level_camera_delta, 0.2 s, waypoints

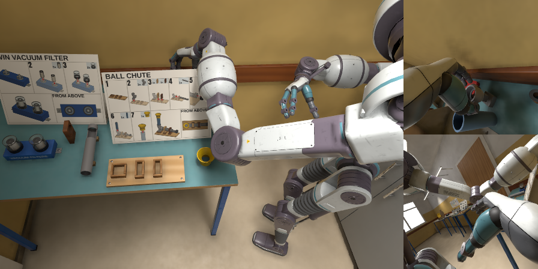R 430 804 687, 14 32 -94, -89 -37 -26, 119, tips 21 -14 152, 30 130 154, 6 130 154. L -37 884 969, -17 97 -17, 75 1 -66, 63, tips 22 -16 153, 30 -99 155, 6 -100 154. Base. Camera 1803, 4 81 58, 100 -5 0

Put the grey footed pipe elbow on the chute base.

R500500500499500499500t500500500i500500500m500500500 L501502499500498499491t500496500i500505500m500505500
